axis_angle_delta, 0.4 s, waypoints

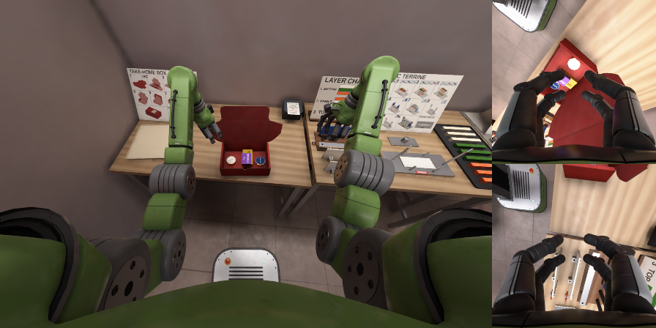R 575 -330 270, -1 20 -98, 99 12 2, 30, tips 18 -23 147, 18 23 147, -18 23 147, -18 -23 147. L 589 144 240, 0 -19 -98, 79 60 -12, 28, tips 19 23 146, 18 -22 146, -18 -21 146, -18 21 147. Base. Head 0 57. Camera 105 -1 777, 54 0 -84, 0 -100 0

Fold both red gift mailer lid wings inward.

right position: 2.0 3.6 -0.1; rotation: 0.04 -0.20 0.98 36.9; gripper: 3.0; index: 0.0 0.0 0.0; middle: 0.0 0.0 0.0; ring: 0.0 0.0 0.0
left position: 8.3 2.6 1.9; rotation: -0.13 -0.23 -0.96 28.8; gripper: 3.0; thumb: 0.0 0.1 0.0; index: 0.0 -0.1 0.0; middle: 0.0 -0.1 0.0; ring: 0.0 0.1 0.0
